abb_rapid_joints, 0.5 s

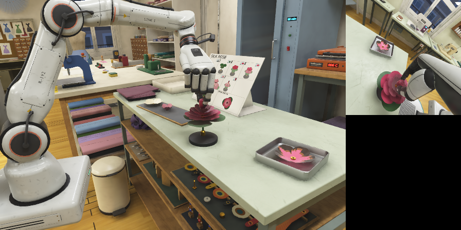R joints -19 21 78 -69 112 70, 629 72 166, -3 4 -100, 8 -100 -4, 9, tips 21 46 176, 22 88 178, 10 64 89, -14 61 80, -31 59 72. Torso joints 405. Base. Camera 364 -680 398, 19 92 -34, 97 -22 -6
MoveAbsJ [-19.4,21.1,78.1,-69.4,111.7,70.2], vmax, fine, tool0;
g_MoveTo 9.0;
Set_thumb [21.3,45.8,176.1];
Set_index [22.2,87.9,177.5];
Set_middle [9.7,64.4,89.2];
Set_ring [-14.2,60.6,80.0];
Set_little [-31.1,59.4,72.4];
Set_torso [405.0];
Set_base [0.0,0.0,0.0];

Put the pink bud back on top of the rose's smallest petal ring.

MoveAbsJ [-18.9,26.3,70.9,-73.9,123.9,70.0], vmax, fine, tool0;
g_MoveTo 14.6;
Set_thumb [22.4,42.6,176.3];
Set_index [22.2,92.4,177.7];
Set_middle [9.6,64.5,89.3];
Set_ring [-14.6,60.7,80.0];
Set_little [-30.3,58.7,72.9];
Set_base [0.1,0.0,0.0];
